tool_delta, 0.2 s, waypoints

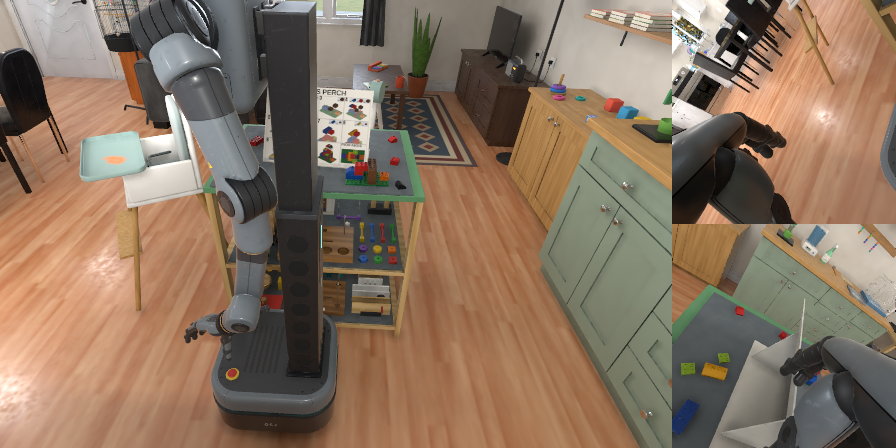R -217 395 1594, 0 100 0, 95 0 -32, 91, tips 17 -7 124, 28 100 125, 6 100 125, -13 40 66. L -324 904 667, -20 97 -13, 82 9 -56, 96, tips 17 13 122, 29 -106 123, 6 -107 125, -18 -107 121. Base. Camera 1520, 1 59 81, 100 -2 0

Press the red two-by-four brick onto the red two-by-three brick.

R487425514500500441499t500500500i500500500m500500500r500501499 L500500500501500500500i500500500m500500500 B500500500
